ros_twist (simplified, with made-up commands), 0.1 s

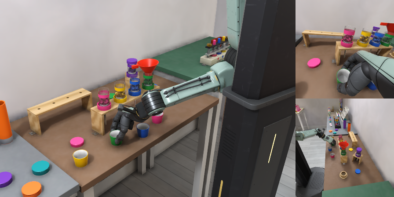R 305 281 36, 15 40 -91, 94 -34 1, 44, tips 20 23 149, 31 86 150, 8 87 150, -13 51 67. Camera -603 738 733, 74 -49 -47, -54 -84 2

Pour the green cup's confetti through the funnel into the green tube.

twist: {linear: {x: 0.000, y: 0.000, z: 0.000}, angular: {x: 0.00, y: 0.00, z: 0.00}}
gripper: {position: 0.047}
thumb: {thumb_x: 0.001, thumb_y: -0.011, thumb_z: 0.002}
index: {index_x: 0.000, index_y: 0.000, index_z: 0.000}
middle: {middle_x: 0.000, middle_y: 0.000, middle_z: 0.000}
ring: {ring_x: 0.000, ring_y: 0.000, ring_z: 0.000}
